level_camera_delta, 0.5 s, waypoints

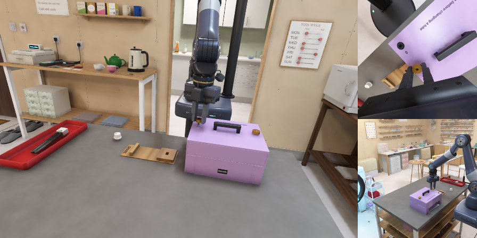R 86 267 640, 0 100 1, 85 1 -53, 24. Base. Camera 1290, 2 39 92, 100 -6 0

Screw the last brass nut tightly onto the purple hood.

R500512500500500500494
